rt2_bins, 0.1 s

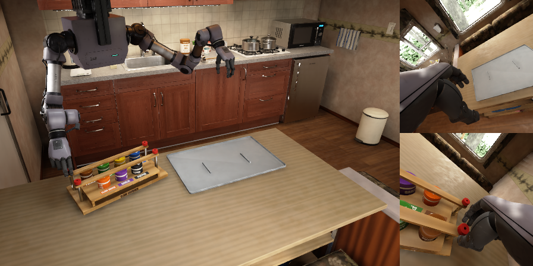R 539 -401 965, 0 -2 -100, 97 -25 1, 31, tips 15 24 125, 23 70 125, 5 70 125, -11 40 65, -27 38 59. L 539 459 1214, 0 0 -100, -100 -1 0, 66, tips 15 -6 125, 24 -88 125, 5 -87 126, -11 -40 66, -27 -38 59. Base. Camera 1632 -601 1673, -68 56 -48, 63 78 1

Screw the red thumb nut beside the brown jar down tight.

0 128 128 128 128 128 169 172 128 128 128 128 128 128 128 128 128 128 128 128 128 128 128 128 128 128 128 128 128 79 128 128 128 128 128 128 128 128 128 128 128 128 128 128 128 128 128 128
